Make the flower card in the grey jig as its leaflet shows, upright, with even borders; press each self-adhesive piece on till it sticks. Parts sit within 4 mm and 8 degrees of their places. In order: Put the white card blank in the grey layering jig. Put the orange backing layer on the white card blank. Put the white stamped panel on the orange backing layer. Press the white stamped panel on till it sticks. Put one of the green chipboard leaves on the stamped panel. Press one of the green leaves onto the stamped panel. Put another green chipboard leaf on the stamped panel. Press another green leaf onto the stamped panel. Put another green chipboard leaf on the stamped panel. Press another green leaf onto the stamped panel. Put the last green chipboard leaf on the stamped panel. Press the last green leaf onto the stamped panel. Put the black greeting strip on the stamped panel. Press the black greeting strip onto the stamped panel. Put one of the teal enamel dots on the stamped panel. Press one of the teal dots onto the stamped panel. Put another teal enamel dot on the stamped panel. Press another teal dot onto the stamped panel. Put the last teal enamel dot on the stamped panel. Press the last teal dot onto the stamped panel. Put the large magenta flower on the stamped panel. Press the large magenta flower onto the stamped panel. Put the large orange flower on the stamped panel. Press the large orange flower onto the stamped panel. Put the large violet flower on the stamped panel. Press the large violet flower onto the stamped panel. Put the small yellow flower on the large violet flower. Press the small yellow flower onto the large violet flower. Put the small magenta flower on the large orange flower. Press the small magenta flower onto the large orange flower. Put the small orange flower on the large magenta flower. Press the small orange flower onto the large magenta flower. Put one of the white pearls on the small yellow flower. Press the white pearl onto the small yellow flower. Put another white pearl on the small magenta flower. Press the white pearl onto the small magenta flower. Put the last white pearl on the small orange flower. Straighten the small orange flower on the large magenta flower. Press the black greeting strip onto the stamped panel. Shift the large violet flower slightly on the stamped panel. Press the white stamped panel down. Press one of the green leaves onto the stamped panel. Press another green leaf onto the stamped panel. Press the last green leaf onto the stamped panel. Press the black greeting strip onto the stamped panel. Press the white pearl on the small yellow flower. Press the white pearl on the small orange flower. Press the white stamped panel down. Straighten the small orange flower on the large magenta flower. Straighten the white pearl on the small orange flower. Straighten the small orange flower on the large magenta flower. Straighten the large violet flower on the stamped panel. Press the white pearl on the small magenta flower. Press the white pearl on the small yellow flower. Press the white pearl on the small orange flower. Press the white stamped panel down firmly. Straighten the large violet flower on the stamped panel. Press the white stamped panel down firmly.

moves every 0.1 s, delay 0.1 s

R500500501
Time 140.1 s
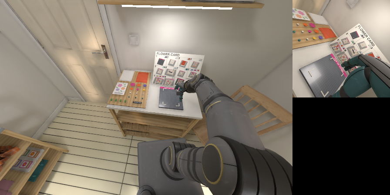C551 R550616349500600500489500599080t513490603i518589604m503590605e537547251 E494551

R500502501
R500508501e500508500
R501517501e500517500
R501526500e500525500
R501533500e501528501
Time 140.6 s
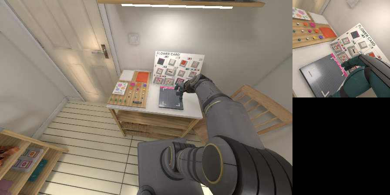C551 R550616349500600500490500599080t513490603i518589604m503590605e537548251 E494551

R500534501e501528502
R500532501e500528501
R500529501e500528500
R500528501e500528500
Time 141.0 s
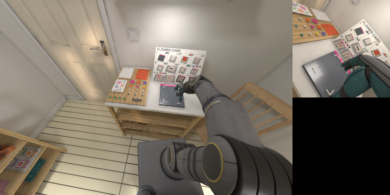C551 R550618349500600500490500599080t513490603i518589604m503590605e537548252 E494551

R500527501e500528500
R501527501e500528500
R501526500e500528499
R501522500e499528498
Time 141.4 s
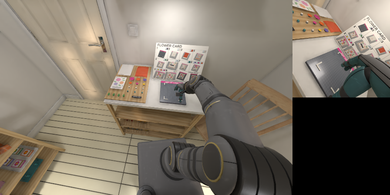C551 R551618350500600500490500600080t513490603i518589604m503590605e537548252 E494551

Re499521498
hold
R500502501
hold
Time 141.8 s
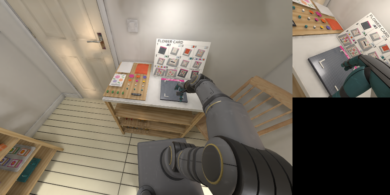C551 R547615348500600500490500600080t513490603i518589604m503590605e532546249 E494551

hold
hold
B501503499
B504510497
B508518495
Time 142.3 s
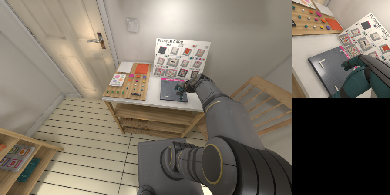C551 R551613350500600500491500600080t513490603i518589604m503590605e537544252 E494551

B512526492
B515533490
B517540488
B520546487
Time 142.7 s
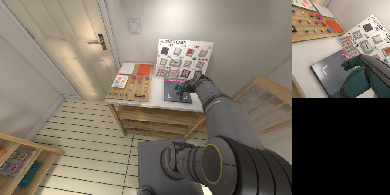C551 R546612350500600500490500599080t513490603i518589604m503590605e532544252 E494551

B523551485
B525556483
B526559482
B528562482
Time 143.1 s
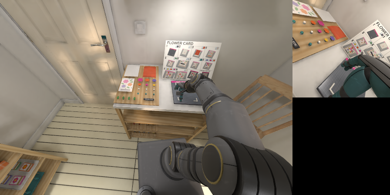C551 R548616351500600500491500600080t513490603i518589604m503590605e533548253 E494551

B529564481
B529565481
B528564481
B528563481
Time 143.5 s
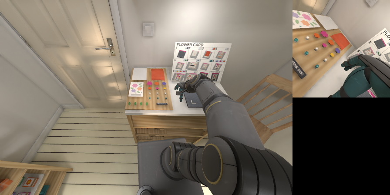C551 R547617350500600500491500600080t513490603i518589604m503590605e532549252 E494551

B527560482
B526557483
B524554484
B522549485
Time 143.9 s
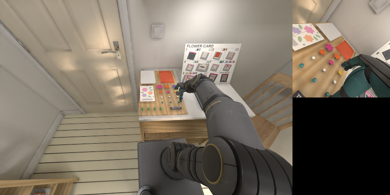C550 R545616353500600500491500600080t513490603i518589604m503590605e530547255 E494551

B519543487
B516536489
B513530491
B510522494
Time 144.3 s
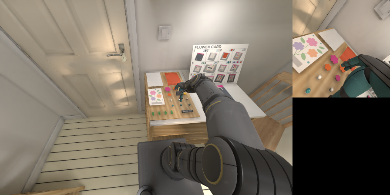C552 R552616350500600500491500600080t513490603i518589604m503590605e538547251 E494551

B506514496
B503507498
hold
hold
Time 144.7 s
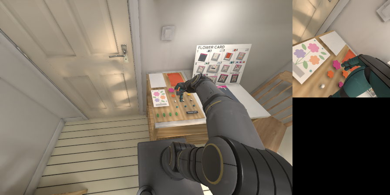C551 R552616348500600500491500600080t513490603i518589604m503590605e537548250 E494551

hold
E488499
E467497
E450496
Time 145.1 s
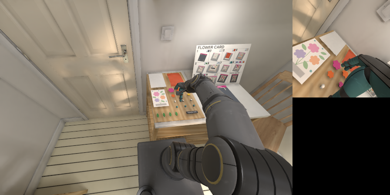C551 R552616348500600500491500600080t513490603i518589604m503590605e537548250 E494551

E452496
hold
hold
hold
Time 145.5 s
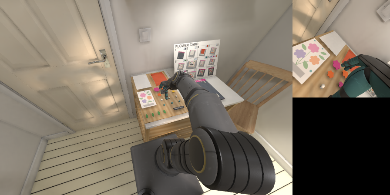C550 R528615356500600500472500596080t513490603i518589604m503590605e533546257 E484550

hold
hold
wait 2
R489501520t500505501i500495501m500495500
R477503539t500510501i500490501m500489500
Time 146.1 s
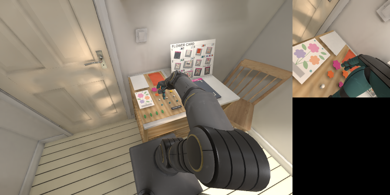C550 R528613363500600500470500595080t513490603i518589604m503590605e534545264 E482550

R467505555500498500500t500511501i500488501m500488500
R464507561502496500500t500513500i500488500m500488500
R466509561504491501500t500512500i500489500m500488500
R470512559507485501500t500511500i500489500m500488500
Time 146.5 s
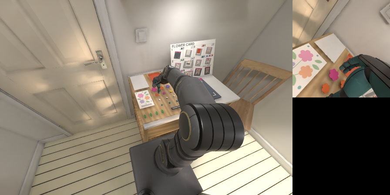C550 R520614377500600500468500595063t513501605i518576606m503577605e533543278 E482550

R476514554509481501500t500504500i500499500m500499500
R481514548510478501500t501515498i500492499m500496499
R485514542511477501500t500503500i500496500m500496500
R488513539511477501500t500503500m500495500
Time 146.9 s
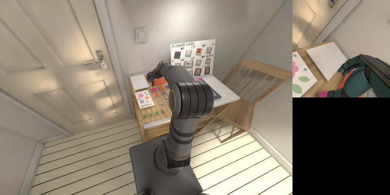C550 R512618394499600507452494588044t513512604i518568606m503570605e531546296 E482550

R489514537511477502500t500502500i500497500m500499500
R490513537511476502500t501515497i500490498m500496499
R490513536511476502500t500499500i500501500m500499500
R490513536511476501500i500503500
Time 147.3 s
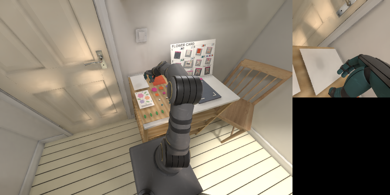C550 R508622405496599515434486574035t513517604i518563605m503565605e533552309 E482550

R490513536510477501500
R491513534510478501500
R494510525507484501500
hold
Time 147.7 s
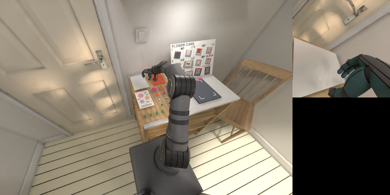C550 R504626418489596525416477550036t513515604i518564605m503564605e536561322 E482550

hold
hold
hold
hold
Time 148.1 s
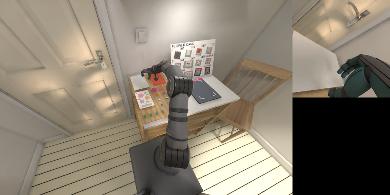C550 R503628421486595527413475542036t513515604i518564605m503564605e537566325 E482550

hold
hold
R500499500
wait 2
R499509500
R499518500
R499522500
R498519500
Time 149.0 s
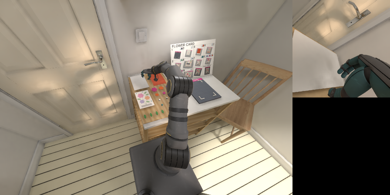C550 R503630421486595528413475542036t513515604i518564605m503564605e537566326 E482550

R495513499
R490507497
R486502495
R484500495
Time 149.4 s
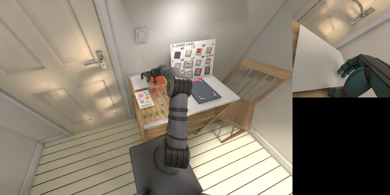C550 R502635421486595527413475542036t513515604i518564605m503564605e537568327 E482550

R483500494
R484500495
R488500496
hold
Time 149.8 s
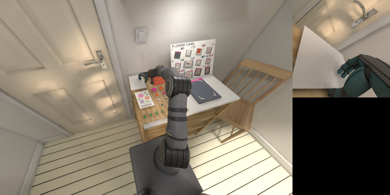C550 R497635419486595528413475542036t513515604i518564605m503564605e536566326 E482550

hold
hold
Rt502503500
Rt503503500
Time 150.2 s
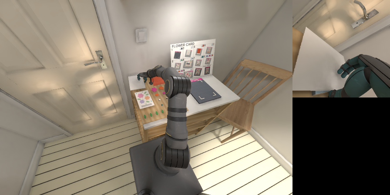C550 R495635419486595528413475542038t511513604i518564605m503564605e535566326 E482550

R499497500t503502500i500498500m500497500
R498486499500499499500t502501500i500496500m500495500
R495474497500497496500i500496500
R490473494499494490500i500496500m500495500
R485479491498491485500i500496500m500495500
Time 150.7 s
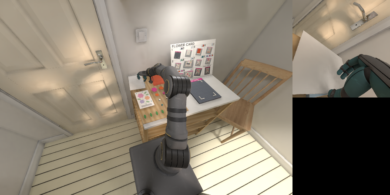C550 R494631418488595527411477540034t512513604i518560605m504559605e534565325 E482550

R481487489497489480500i500496500
R479493487497488478500i500498500m500499500
R479495487497487477500t501510499i500496499m500498499
R479496487497487478500t500503500i500499500m500499500
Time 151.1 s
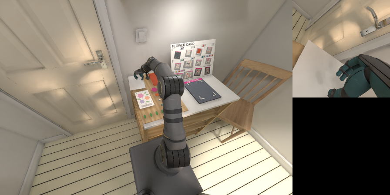C550 R489627415504597524404497529029t513514604i518556605m504556605e527563323 E482550

R479497487498487478500t500505500i500499500
R479497486498487477500t500504501i500500501
R478497486498487477500t500504500
R478498486497487477500
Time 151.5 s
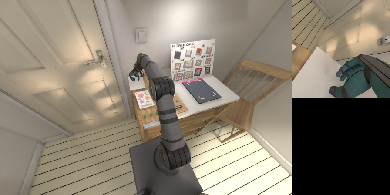C550 R483626411522595523403518517023t513519604i518555605m504555605e519565324 E482550

R478498486497487478500t501513497i500491498m500496499
R479498486497487478500t500502500i500499500m500501500
R479498485497487477500i500501500m500501500
R479498485497487477500
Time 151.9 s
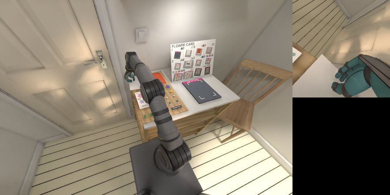C550 R476625406543587525410544500012t513527604i518551605m504553605e510570325 E482550

R479500485497487477500
R480504486498488478500
R484515488498490482500
R488524491498492486500
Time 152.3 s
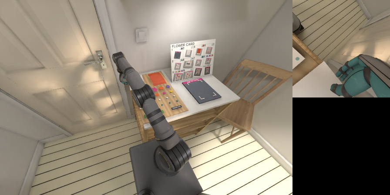C550 R470625402559575530425565487018t513524604i518554605m504555605e501580326 E482550

R493522494499495491500
hold
R499506499
hold
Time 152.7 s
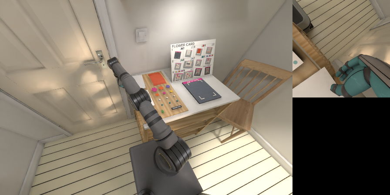C550 R468631400564569533432571482018t513524604i518554605m504555605e497586327 E482550

hold
hold
R505506498501499500500
R510512496
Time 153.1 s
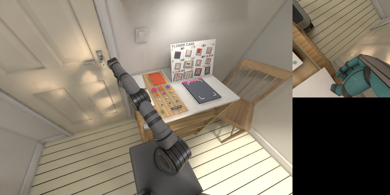C550 R468632400565569533433572482018t513524604i518554605m504555605e496587327 E482550

R512515495501499501500
R513513497501499501500
R513508500
R513504502
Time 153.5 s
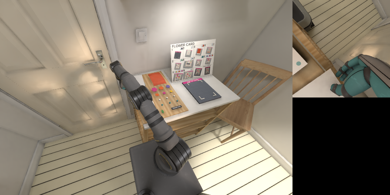C550 R471636399564569535433572482018t513524604i518554605m504555605e498579324 E482550

R509500502502500496500
R504498501504501491500
R500497499506502488500
R498497499506502486500
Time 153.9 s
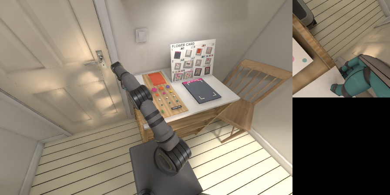C550 R473636399567564536436575484018t513524604i518554605m504555605e498577323 E482550

R498496498507502486500
R498497499506502486500
R499497499505502490500
R499498500503501494500
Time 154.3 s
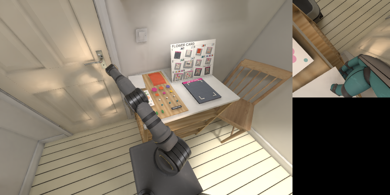C550 R473635399577551538448585491018t513524604i518554605m504555605e494581322 E482550

R500499500
Rt500502500i500497500m500498500
Rt500504500i500495500m500495500
Rt500504500i500495500
